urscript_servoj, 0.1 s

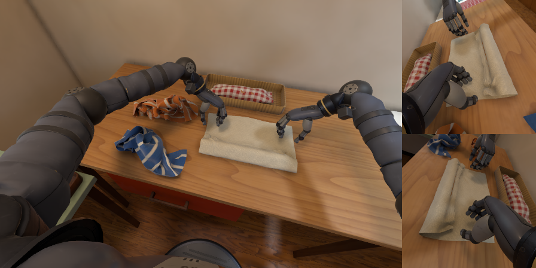R joints 57 31 -45 64 88 -90 -48, 577 -195 900, -28 1 -96, 26 96 -7, 38, tips 15 21 124, 21 73 125, 4 74 125, -13 74 122, -27 76 109. L joints 72 30 -78 68 107 -69 -38, 574 96 900, -27 -1 -96, -28 96 7, 38, tips 15 -20 125, 21 -73 125, 4 -74 126, -13 -74 122, -28 -76 109. Torso joints 704. Base. Head 15 52. Camera 123 19 1408, 60 16 -79, 26 -97 0
servoj([0.9894, 0.5460, -0.7834, 1.1193, 1.5394, -1.5645, -0.8379]) # right
rq_move(155) # right
set_thumb([0.015, 0.021, 0.124]) # right
set_index([0.021, 0.073, 0.125]) # right
set_middle([0.004, 0.074, 0.125]) # right
set_ring([-0.013, 0.074, 0.122]) # right
set_little([-0.027, 0.076, 0.109]) # right
servoj([1.2508, 0.5230, -1.3596, 1.1863, 1.8615, -1.2023, -0.6715]) # left
rq_move(154) # left
set_thumb([0.015, -0.020, 0.125]) # left
set_index([0.021, -0.073, 0.125]) # left
set_middle([0.004, -0.074, 0.126]) # left
set_ring([-0.013, -0.074, 0.122]) # left
set_little([-0.028, -0.076, 0.109]) # left
set_torso([0.704])
set_base([0.000, 0.000, 0.0000])
set_head([0.2605, 0.9070])

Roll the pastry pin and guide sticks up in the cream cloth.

servoj([0.9856, 0.5526, -0.7650, 1.1382, 1.4838, -1.4589, -0.8435]) # right
rq_move(140) # right
set_thumb([0.015, 0.017, 0.124]) # right
set_index([0.021, 0.076, 0.125]) # right
set_middle([0.004, 0.077, 0.125]) # right
set_ring([-0.013, 0.077, 0.122]) # right
set_little([-0.027, 0.079, 0.109]) # right
servoj([1.2547, 0.5335, -1.3520, 1.2031, 1.7843, -1.1003, -0.6491]) # left
rq_move(140) # left
set_thumb([0.015, -0.017, 0.125]) # left
set_index([0.021, -0.076, 0.125]) # left
set_middle([0.004, -0.077, 0.126]) # left
set_ring([-0.013, -0.077, 0.122]) # left
set_little([-0.028, -0.079, 0.109]) # left
set_base([0.000, 0.000, -0.0001])
